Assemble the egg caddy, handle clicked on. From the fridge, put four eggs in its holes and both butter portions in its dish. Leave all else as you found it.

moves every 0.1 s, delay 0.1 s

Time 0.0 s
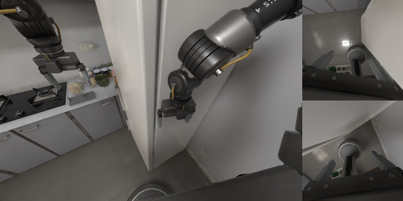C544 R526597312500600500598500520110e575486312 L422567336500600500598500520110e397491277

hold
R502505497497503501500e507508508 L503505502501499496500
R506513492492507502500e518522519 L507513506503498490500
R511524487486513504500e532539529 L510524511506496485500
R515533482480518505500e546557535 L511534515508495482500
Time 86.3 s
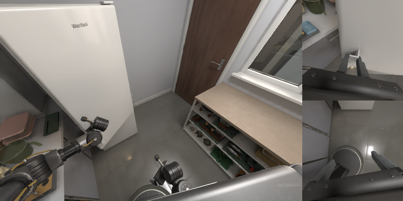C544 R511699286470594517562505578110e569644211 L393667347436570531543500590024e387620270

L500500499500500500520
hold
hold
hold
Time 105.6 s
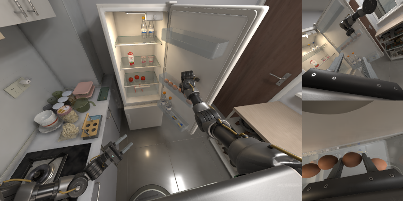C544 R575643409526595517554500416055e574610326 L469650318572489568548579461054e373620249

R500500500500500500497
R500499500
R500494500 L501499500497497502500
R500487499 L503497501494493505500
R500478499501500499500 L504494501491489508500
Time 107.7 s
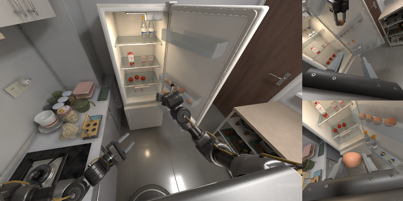C544 R516620377480561577597520509055e576634300 L472647319557515581543578455054e374621248

R456521451504477496500 L500500500
R457524451503478496500
R458526450503478496500
R460529450503479495500
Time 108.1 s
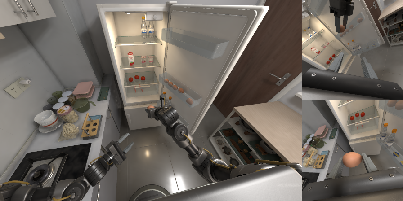C544 R499629357460559570590513541055e569644283 L472647319557515581543578455054e374621248

R462531450503480494500
R465534452504480492500
R467536454503480492500
R474531462503483493500
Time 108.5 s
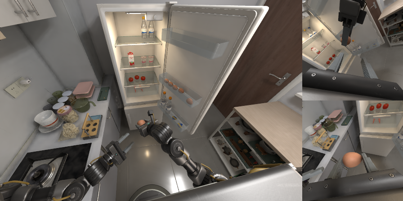C544 R484642338446560560576503565055e566649267 L472647319557515581543578455054e374621248

R480522471502488495500
R488512483501494497500
hold
hold
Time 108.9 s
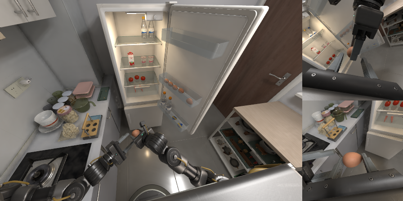C544 R477650328442562554566496575055e570650264 L472647319557515581543578455054e374621248

hold
hold
hold
L503499502497497503500
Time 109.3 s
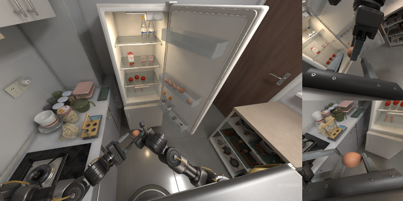C544 R477650328442562553566497575055e570649264 L472647319557515581543578455054e374621248

L506499505494493507500
L511500510492491510500
L513502513491490511500
L513503515494493507500
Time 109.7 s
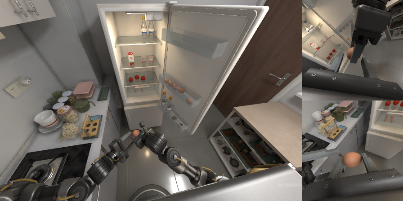C544 R477650328442562553566497575055e570649264 L475647322547527584539579452054e378624250

L511505516497497503500e517505517
L507505514e509499515
L505504510e505498511
L502503505
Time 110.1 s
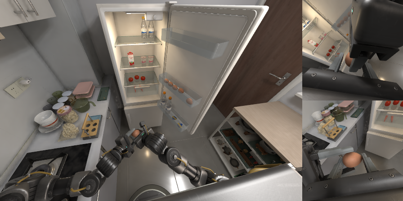C544 R477650328442562553566497575055e570649264 L478649327542533585538578451054e386627257

hold
hold
hold
hold
L500500500500500500497
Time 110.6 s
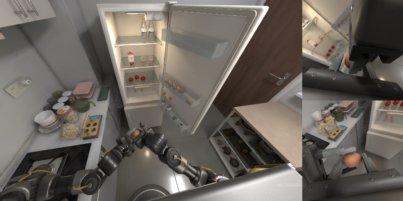C544 R477650328442562553566497575055e570649264 L479649328542533585538578451054e387627258

hold
hold
L500500500500500500497
hold
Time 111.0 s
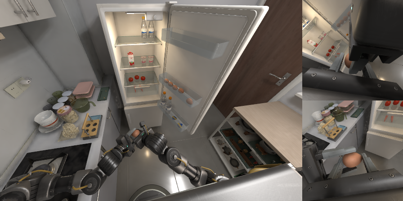C544 R477650328442562553566497575055e570649264 L479649328542533585538578451048e387627258

L500500500500500500497
hold
L500499499500500500497
hold
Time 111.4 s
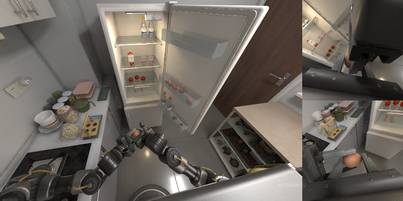C544 R477650328442562553566497575055e570649264 L479649328542533585538578451042e387627258

L501500500500500500497
hold
L500500500500500500497
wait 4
R500500500500500500518
hold
hold
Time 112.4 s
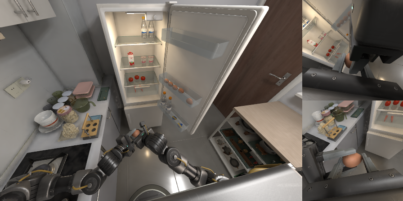C544 R477650328442562553566497575055e570649264 L479649328542533585538578451041e387627258

hold
hold
hold
R504496498 L497504504
R511489494 L490511512
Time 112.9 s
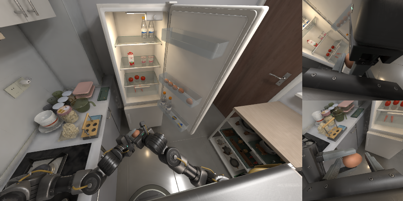C544 R477650328442562553566497575073e570649264 L479649328542533585538578451041e387627258

R520482502499504500500 L481517527501498506500
R527478519498511501500e521490539 L475519543501494515500
R532477539497517501500e525482561 L468516555500490523500
R536479555496521501500e514481556 L463511560497486527500
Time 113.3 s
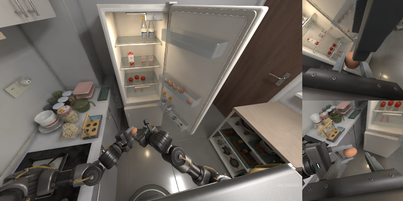C544 R484643330445562556570498571073e574648270 L472655339536535586533582453041e386624263

R536481560495523501500e499484540 L456505558494484526500
R536480558496523500500e497484537 L449500550491483524500
R538478557497523499500e501480540 L440498542488482522500
R541479556497523500500e503478540 L435499534485481519500
